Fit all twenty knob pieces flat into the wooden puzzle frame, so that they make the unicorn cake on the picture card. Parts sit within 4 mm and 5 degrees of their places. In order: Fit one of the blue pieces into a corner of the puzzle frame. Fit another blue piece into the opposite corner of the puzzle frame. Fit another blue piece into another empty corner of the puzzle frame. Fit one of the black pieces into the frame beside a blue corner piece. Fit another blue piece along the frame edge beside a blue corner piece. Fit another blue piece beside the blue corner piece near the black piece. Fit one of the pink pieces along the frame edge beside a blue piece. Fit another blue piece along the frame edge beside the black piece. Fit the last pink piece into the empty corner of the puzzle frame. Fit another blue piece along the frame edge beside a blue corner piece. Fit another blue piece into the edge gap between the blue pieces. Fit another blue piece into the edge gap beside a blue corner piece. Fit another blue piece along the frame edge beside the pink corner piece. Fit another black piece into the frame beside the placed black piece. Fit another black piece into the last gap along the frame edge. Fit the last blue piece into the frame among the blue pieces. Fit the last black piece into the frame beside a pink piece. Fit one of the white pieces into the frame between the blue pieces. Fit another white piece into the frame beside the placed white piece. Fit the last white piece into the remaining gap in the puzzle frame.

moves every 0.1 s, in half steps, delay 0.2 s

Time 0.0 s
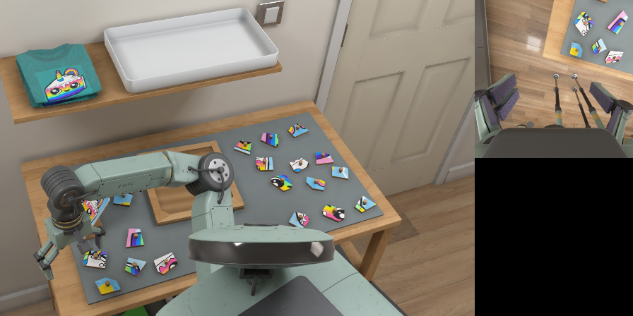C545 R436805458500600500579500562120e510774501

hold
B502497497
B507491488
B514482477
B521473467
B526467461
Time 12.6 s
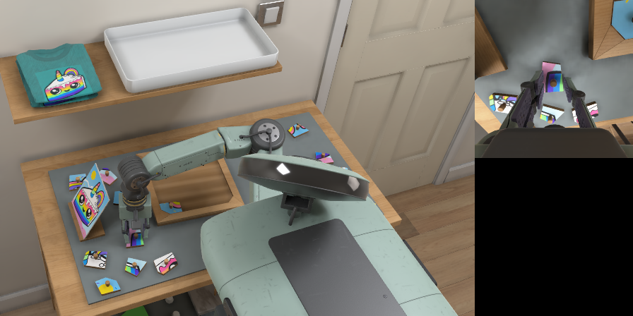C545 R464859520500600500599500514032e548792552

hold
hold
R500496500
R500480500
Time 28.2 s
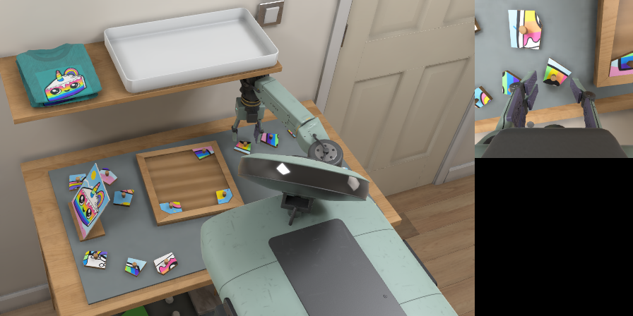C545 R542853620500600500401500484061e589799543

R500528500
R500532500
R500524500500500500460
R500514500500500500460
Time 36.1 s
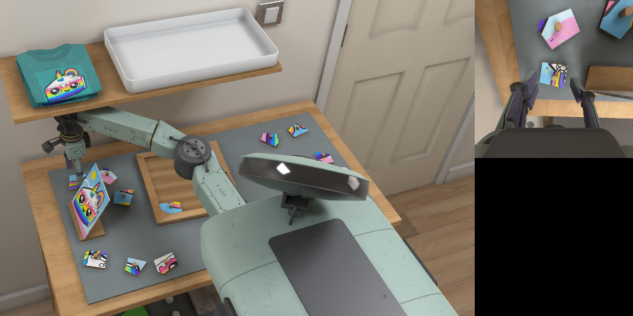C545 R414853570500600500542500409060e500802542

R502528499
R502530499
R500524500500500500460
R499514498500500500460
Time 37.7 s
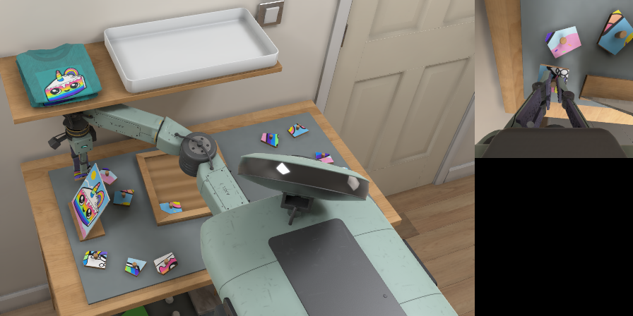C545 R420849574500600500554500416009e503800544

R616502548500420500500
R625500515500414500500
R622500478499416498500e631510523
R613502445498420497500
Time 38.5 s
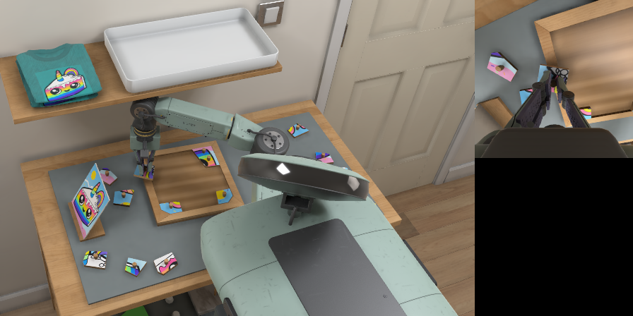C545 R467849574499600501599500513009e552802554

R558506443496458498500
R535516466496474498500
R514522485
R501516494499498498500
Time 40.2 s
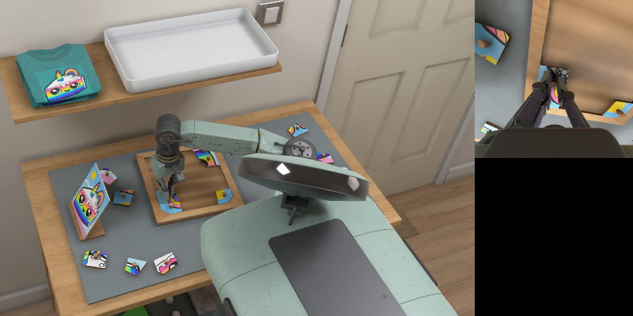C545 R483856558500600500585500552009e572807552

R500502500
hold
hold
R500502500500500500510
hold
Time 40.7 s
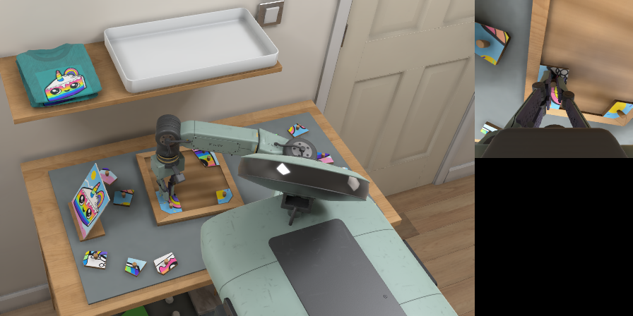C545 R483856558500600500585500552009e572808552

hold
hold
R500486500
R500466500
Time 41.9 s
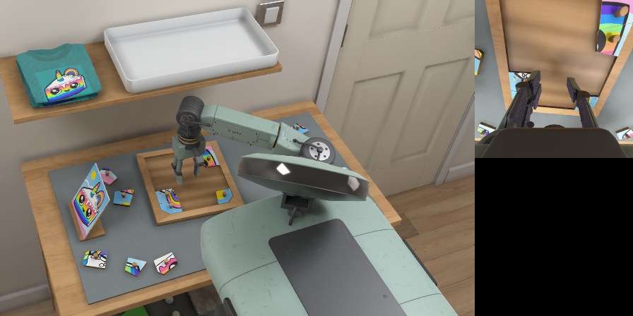C545 R499849573500600500591500541052e583801547

R594500586502522499500
R597500586502522499500
R596500584502520499500
R597500586502520499500
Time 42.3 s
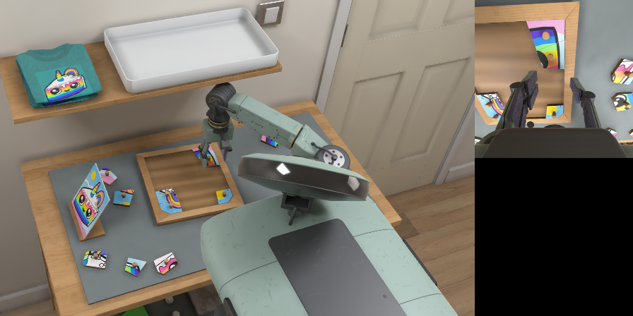C545 R520849591500600500597500526060e592802542

R595500587502522499500
R597500586502522499500
R593500584502520499500
R593500584502520499500
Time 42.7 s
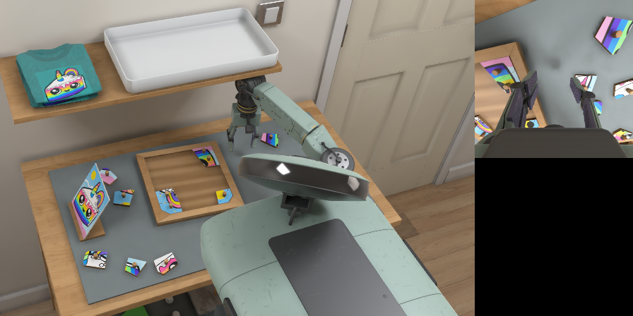C545 R541849610499600499599501510060e596803540

R583502576502520499500
R566506563502516499500
R545512544503510498500
R520520522
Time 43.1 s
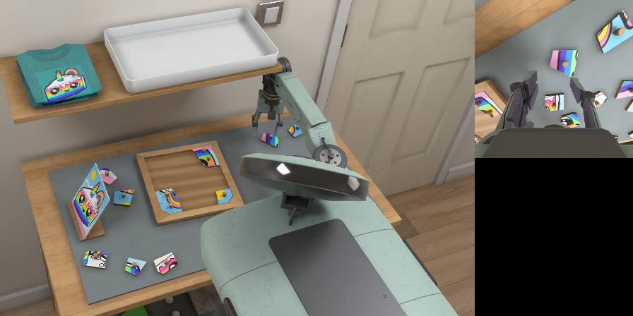C545 R560849627499600499600501495060e591803543

R504518509
hold
hold
hold
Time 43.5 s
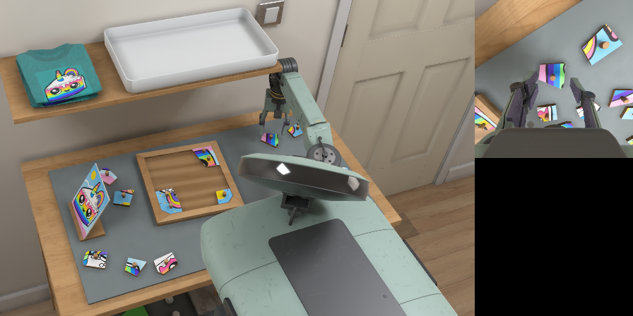C545 R565853631500600500600500492060e588805545

hold
R498516501500502500464
R497530500
R499532498
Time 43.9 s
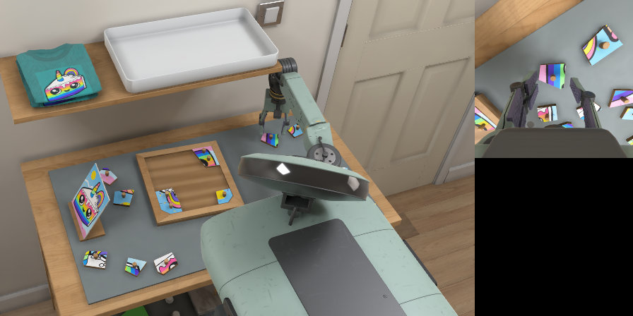C545 R564853631500600500600500492060e588805545

R500524500500500500460
R500514500500500500461
hold
hold
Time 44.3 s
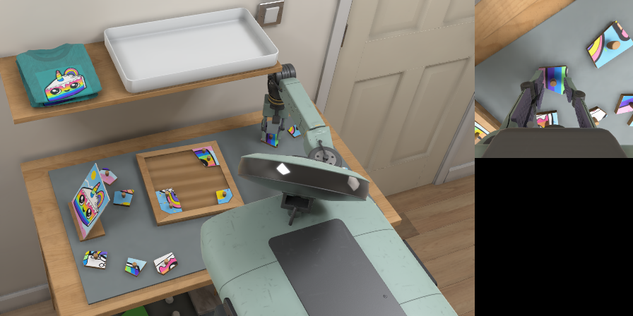C545 R564859631500600500600500491032e589807545

hold
hold
R500496500
R500482500
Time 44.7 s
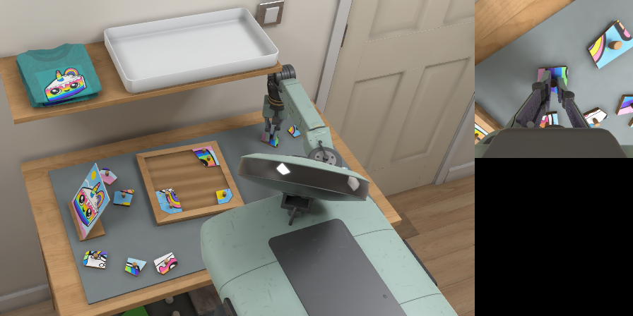C545 R564859631500600500600500491010e589808545

R497466500500500500504
R485454493500506500500
R467454484500514500500
R436470471500526500500
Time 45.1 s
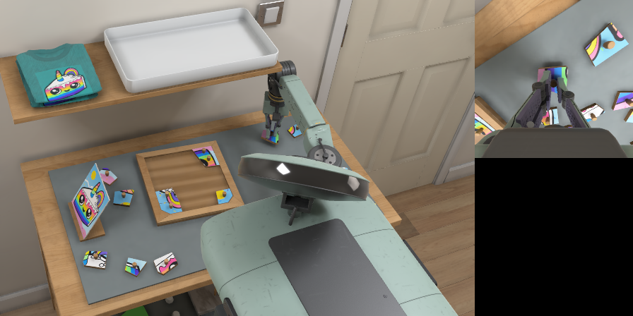C545 R564854631500600500600500491009e588806545

R411490460498536501500
R396500453498542501500
R392500451498546501500
R388500449498546501500
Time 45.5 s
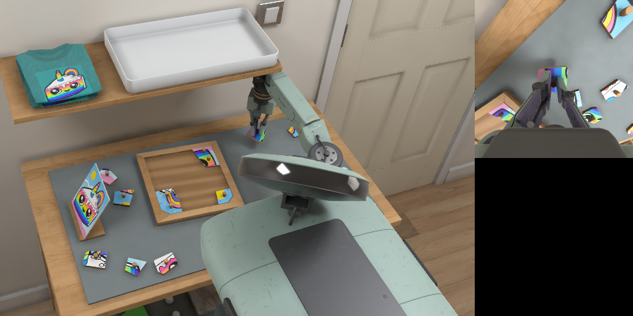C545 R549849624500600500595500470009e588802544

R390500450500546503500
R390500450501546502500
R390500450500546500500
R396500453498544501500
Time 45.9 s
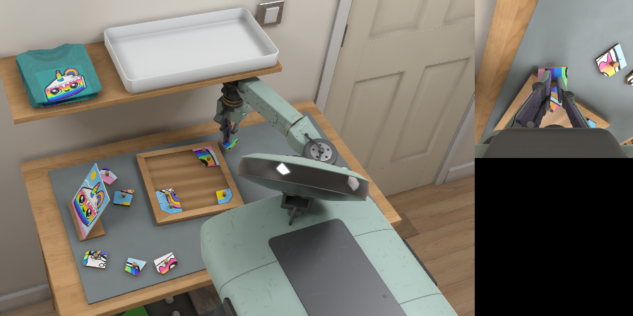C545 R525849613500600500579500439009e585801546

R403502456498542501500
R420504463500534500500
R438508470501526502500
R464514484500516503500
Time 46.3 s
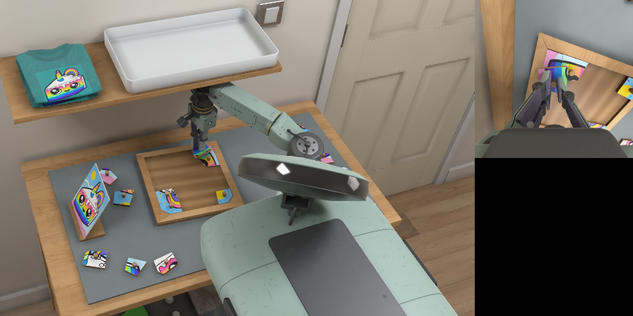C545 R503849603501600500557500418009e575799549

R485518493
R497514500500502500500
hold
hold
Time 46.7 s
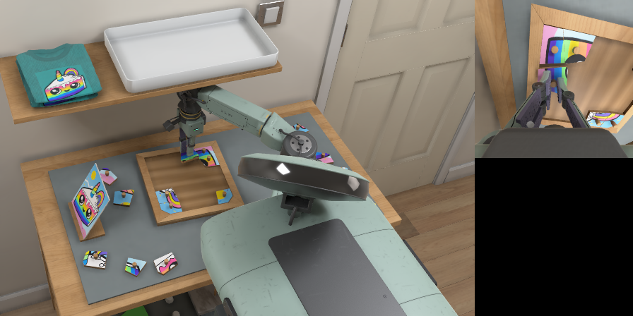C545 R496852600500600500548500413009e571800551

hold
hold
R501500502
hold
R503500500
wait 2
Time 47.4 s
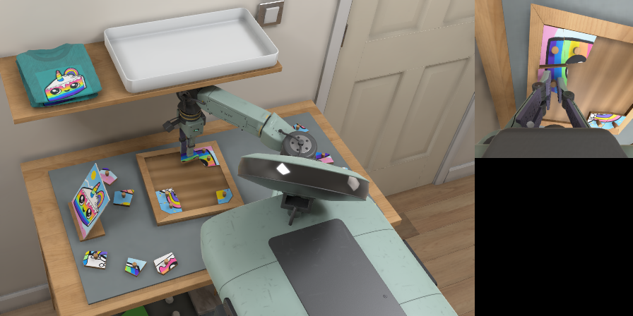C545 R496853600500600500548500412009e571800551

hold
R498502501
R498506501500502500500
R500510500500504500500
R500510500
R501508502
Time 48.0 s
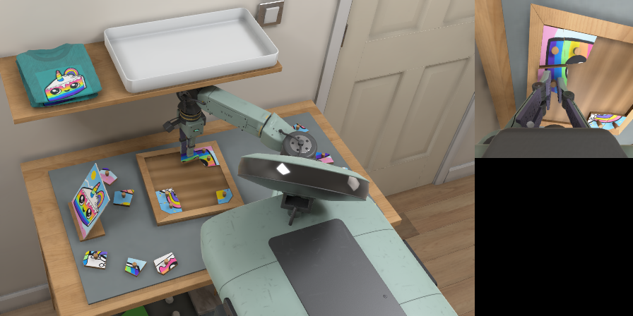C545 R496853600500600500548500412009e571800551

R502508503
R505508504
R504508502
hold
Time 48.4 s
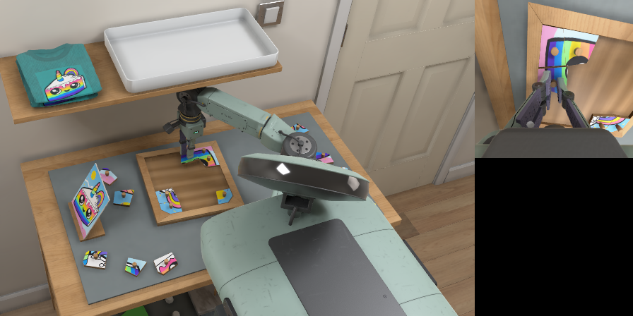C545 R496855601500600500547500412009e571801551

hold
R500502500
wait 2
R500502500500500500510
hold
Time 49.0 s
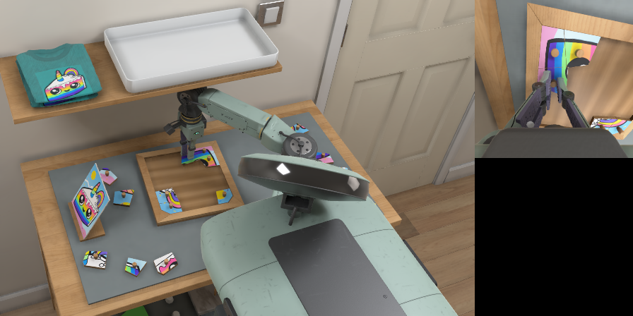C545 R497856601500600500547500411009e572802551

hold
hold
R500488500
R500468500
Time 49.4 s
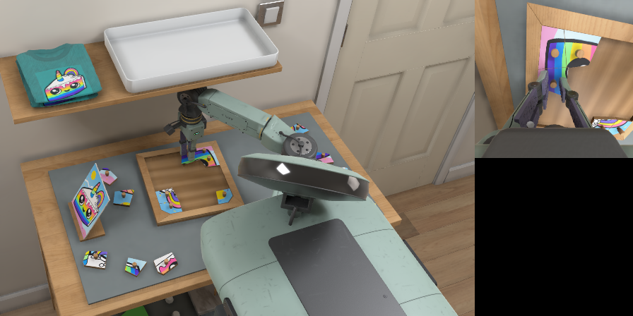C545 R497856601500600500546500411020e572802551

R508458501500498500540
R524470503
R552486505500496500500
R587494510500492500500e563508478
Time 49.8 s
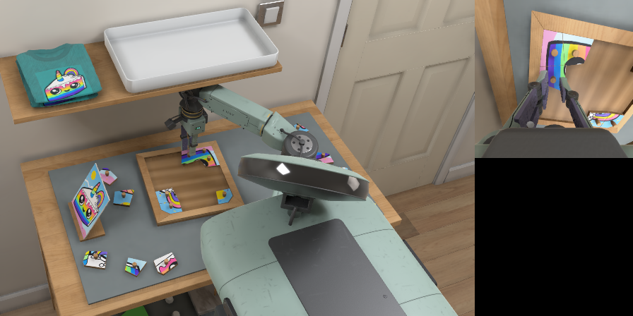C545 R498850601500600500547500412022e572799550

R617498513498490501500
R624502513498490501500
R627502514500490500500
R627500514499490498500
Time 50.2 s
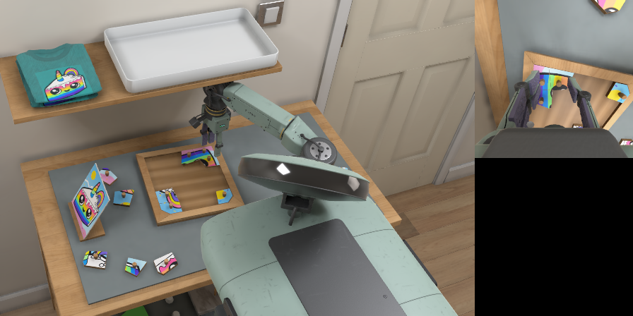C545 R518849603499600500552500415055e584800546

R630500514499490498500
R630500514500490500500
R627500514500490500500
R627500514500490497500
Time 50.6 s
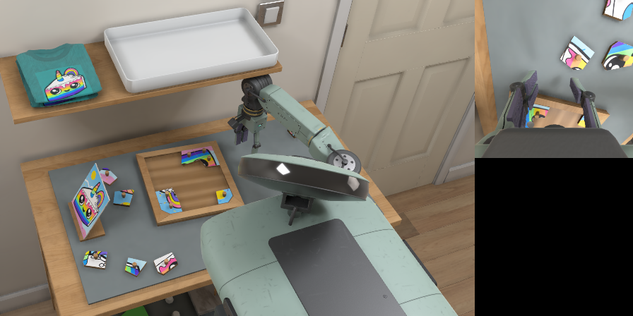C545 R546849606499600500559500419060e599801537

R627500514500490497500
R624500513500490500500
R627500514500490500500
R630502514499488498500
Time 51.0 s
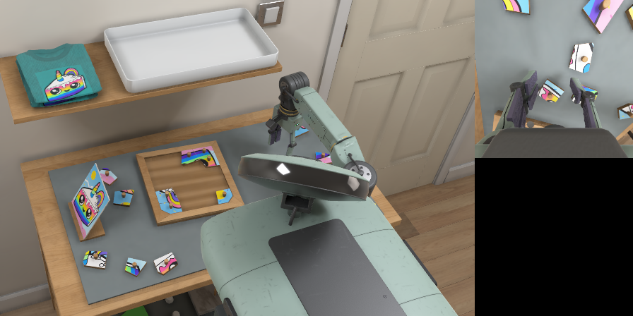C545 R574849609499600500565500424060e609803528

R617502513500490497500
R596506511502492499500
R569512508502494499500
R535520505
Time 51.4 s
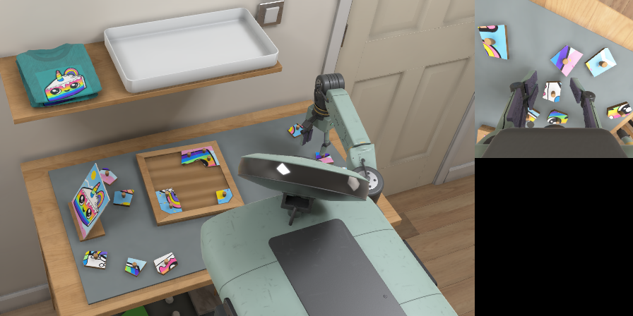C545 R600849612499600500570500429060e613803524

R511518502
R501510502
hold
hold
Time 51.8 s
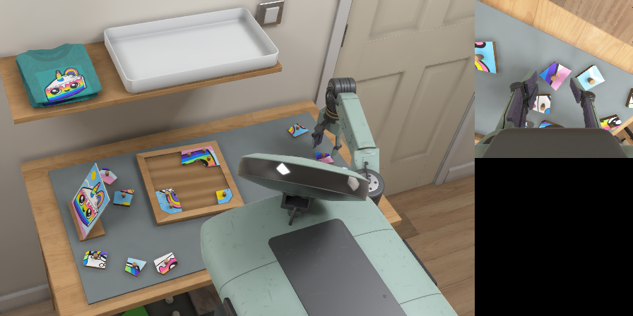C545 R607853613499600500572501430060e614805523

hold
hold
R499514498500500500464
R499528498
R500530500
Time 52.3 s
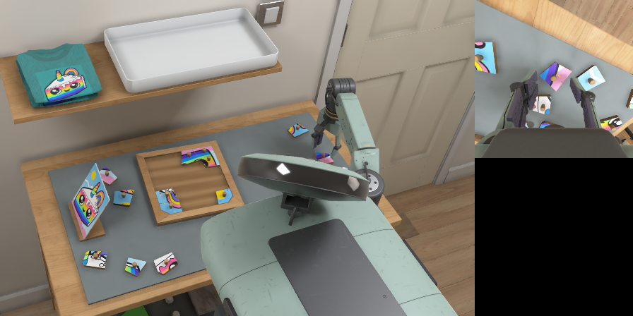C545 R607853613500600500572500430060e614805523

R500524500500500500460
R500512500500500500460
R500504500500500500465
hold
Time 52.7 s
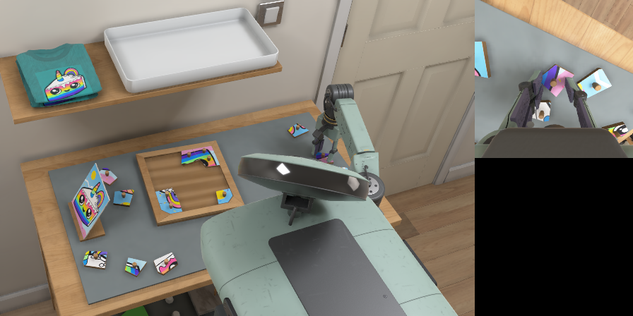C545 R607859613500600500572500430037e615808523

hold
hold
hold
hold
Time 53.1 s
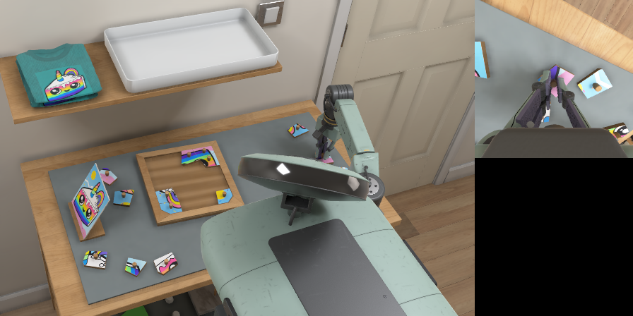C545 R607859613500600500572500430010e615808523

R500496500
R500480500500500500504
R497462500500502500500
R482454498500514500500
R459458494499528498500
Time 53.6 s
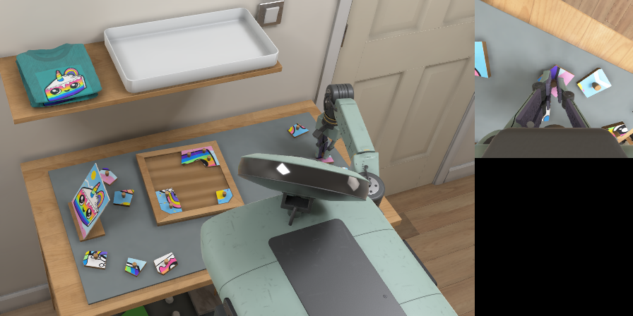C545 R607857613500600500572500430009e615807523

R425474491499552498500
R393488487500576500500
R376500484500588503500
R374502483500592503500
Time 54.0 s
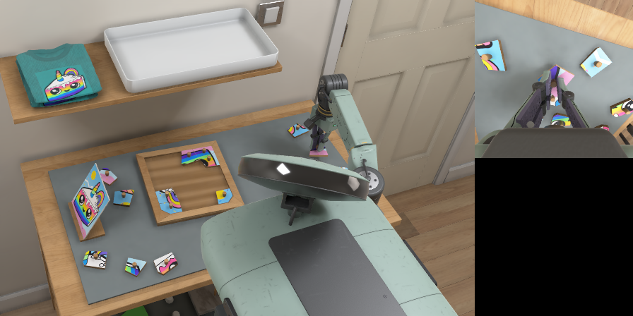C545 R598849612501600500555500416009e613803524

R370500486498594501500
R375500485500592500500
R374500483501592502500e464492532
R369500484501594502500
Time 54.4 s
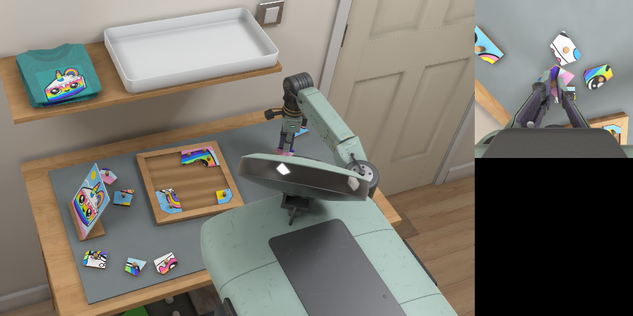C545 R570849608500600500490500400009e609800528

R369500484500594503500
R372500485500594500500
R372500485500596500500
R373498486501594502500
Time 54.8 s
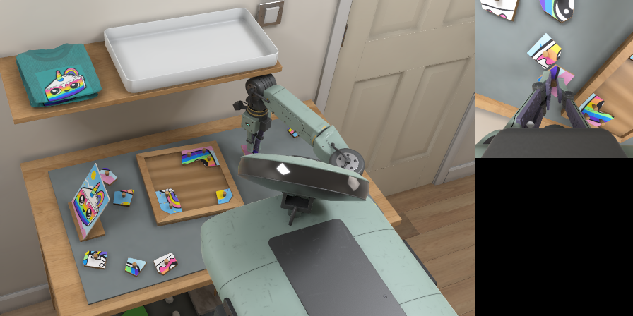C545 R543849605500600500430500429009e600797535

R372500485501594502500
R375500485501592502500
R376500484501590502500
R382500485500586500500
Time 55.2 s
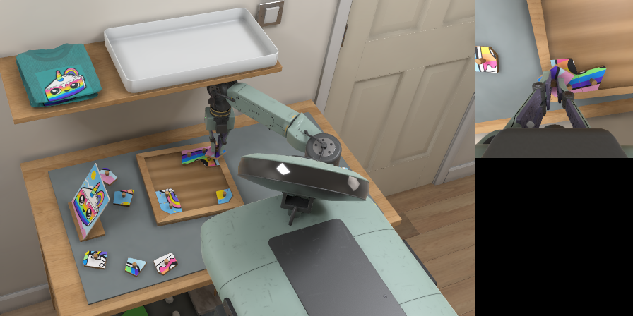C545 R515849601501600500400501491009e584793544

R405502490500570500500
R428506492501554502500
R459514494501532502500
R483520497501514502500
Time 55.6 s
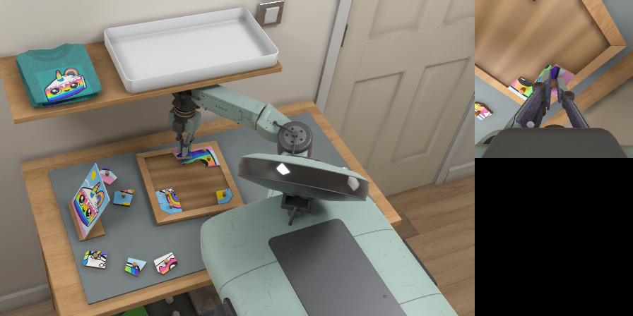C545 R490849598501600499413501550009e565790549

R497514500
hold
hold
hold
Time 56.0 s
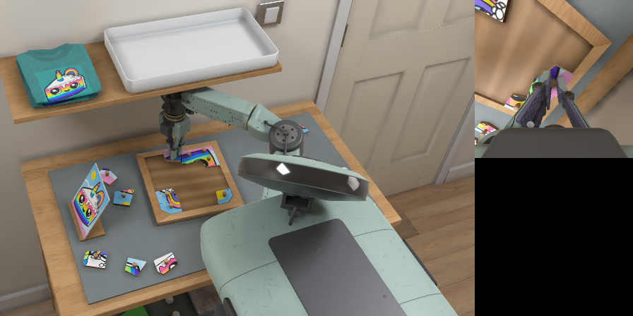C545 R485852598500600500422500562009e562790550

hold
R500504500
R500508500500498500500
R500510500
R500508500
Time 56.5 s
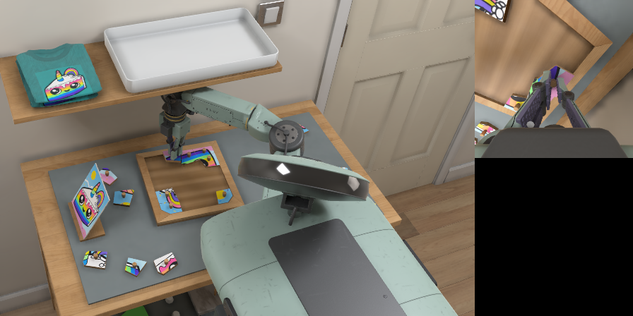C545 R485853598500600500422500562009e562791550

R501508502
R503510505
R503508505
R501506502
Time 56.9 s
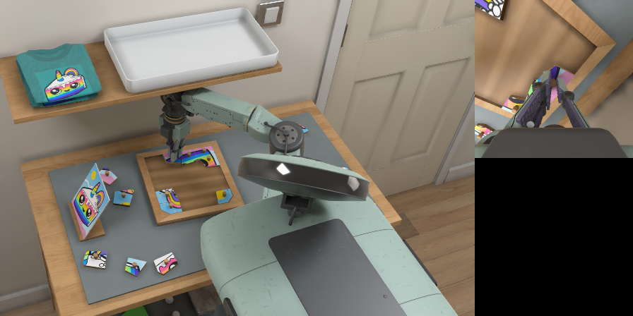C545 R485855598500600500421500561009e562792551

hold
hold
hold
R500500500500500500510
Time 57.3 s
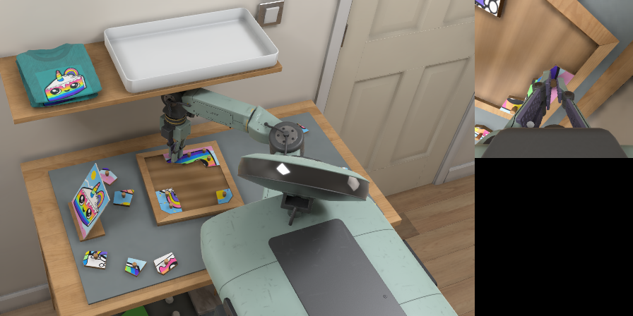C545 R485856598500600500421500562009e562792551

hold
hold
hold
hold
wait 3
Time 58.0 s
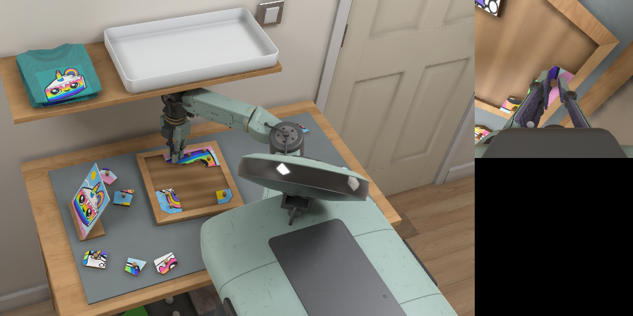C545 R485856598500600500421500562019e562792551

R500498500
R500480500
R502460499500500500540
R514462492
R532480483499498498500
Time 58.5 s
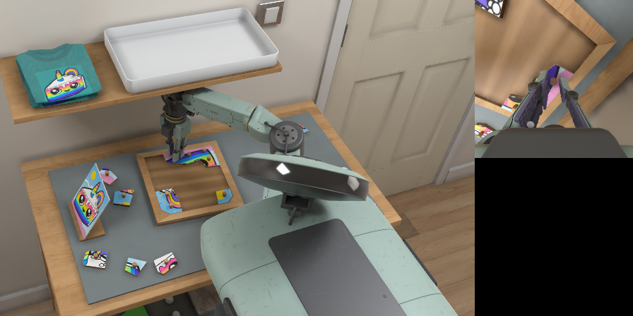C545 R485853598500600500421500562020e562792551

R565492467
R592498450500496500500e600490464
R610500440e616494453
R613500438498496501500e618518449
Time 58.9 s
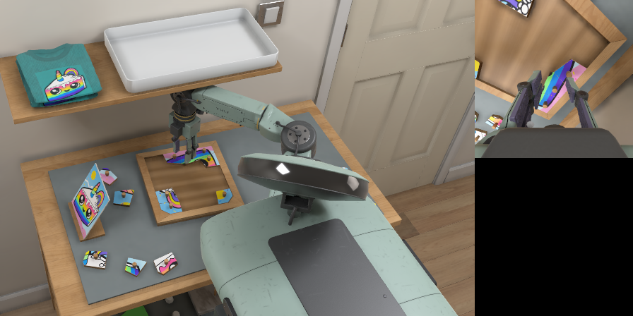C545 R495849593500600500421500561048e569788547

R615500437e615524441
R616502439497496500500e606516431
R616500439e600508420
R615500437499496498500e593508410
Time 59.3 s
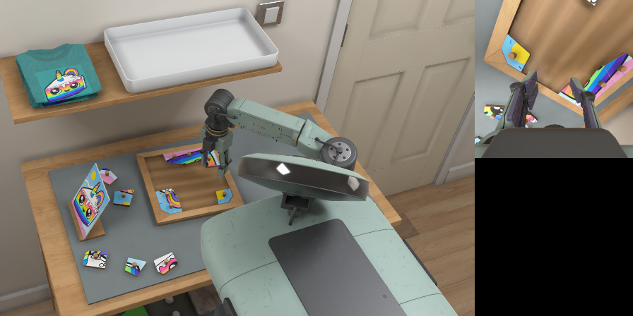C545 R519849580499600501419499559059e595790536

R616500436e588510402
R615500437497496500500
R616500439497496500500
R614502440497496500500e558506381
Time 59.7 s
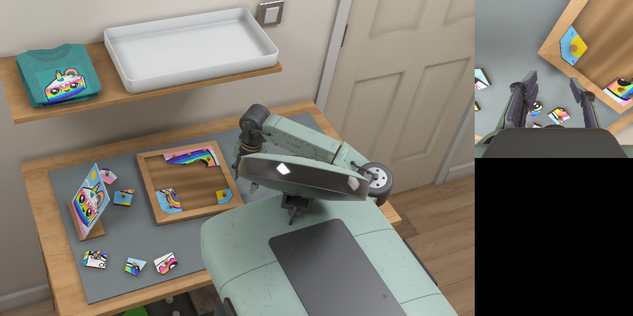C545 R544849566500600501417499556059e616791517

R612502441e548504376
R610500440499498498500e541514376
R594502449499496498500
R575508460
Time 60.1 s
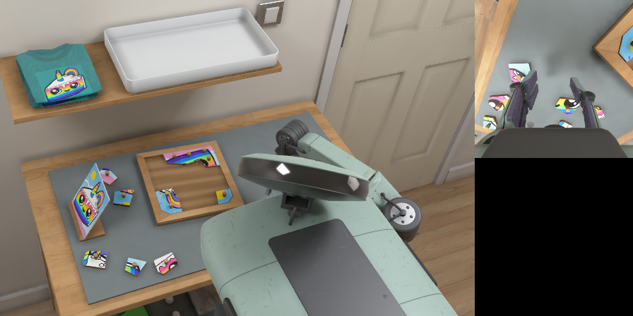C545 R568849553499600501416499554059e629794490

R546516475
R521520488
R506516498
hold
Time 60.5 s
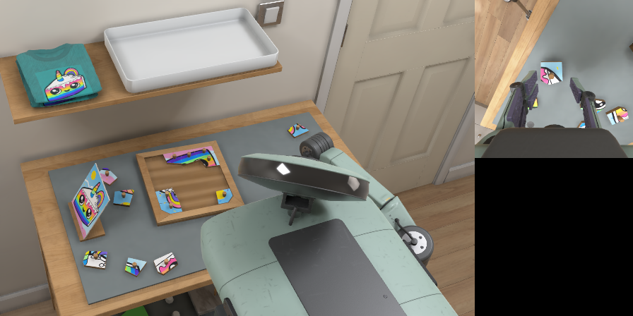C545 R582851546500600500415500553059e634798472

hold
hold
R500514500500500500465
R502528499
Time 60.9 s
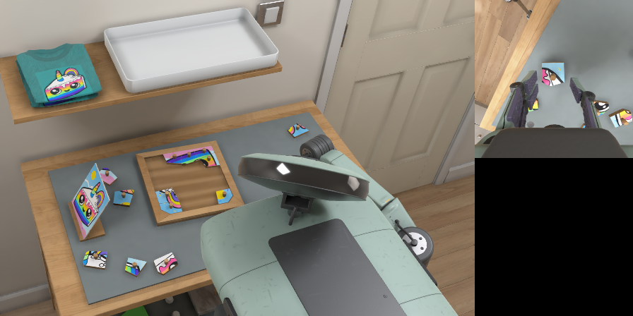C545 R582852546500600500415500553059e634799472

R502530499
R500524500500500500460
R499514498500500500460
hold
